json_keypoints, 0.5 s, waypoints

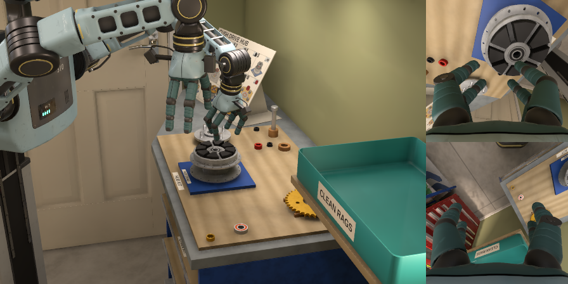R 560 -192 372, 0 0 -100, 0 100 0, 112, tips 19 -66 131, 19 66 131, -19 66 131, -19 -66 131. L 505 260 143, -17 13 -98, -60 -80 0, 58, tips 18 36 131, 19 -38 131, -19 -28 130, -19 27 130. Base. Camera 909 -1187 785, -26 87 -41, 96 29 0
{"right": {"points": [560.4, -191.9, 492.0, 560.2, -257.9, 372.1, 560.2, -126.2, 371.9], "thumb": [18.6, -65.9, 131.2], "index": [18.6, 65.7, 131.2], "middle": [-18.6, 65.7, 131.2], "ring": [-18.6, -65.7, 131.2]}, "left": {"points": [525.5, 245.1, 260.3, 481.8, 229.2, 143.1, 528.8, 291.2, 142.9], "thumb": [18.1, 36.2, 131.2], "index": [18.6, -37.8, 131.1], "middle": [-18.6, -27.5, 130.5], "ring": [-18.6, 27.4, 130.4]}, "base": [0.0, 0.0, 0.000]}

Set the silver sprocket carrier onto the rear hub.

{"right": {"points": [561.0, -192.0, 491.8, 560.6, -258.0, 371.8, 560.6, -126.3, 371.8]}, "left": {"points": [525.7, 246.6, 264.8, 481.4, 229.9, 147.5, 530.0, 294.0, 147.5], "thumb": [18.1, 38.2, 131.0], "index": [18.6, -38.4, 131.1], "middle": [-18.6, -37.5, 131.5], "ring": [-18.6, 37.4, 131.4]}}
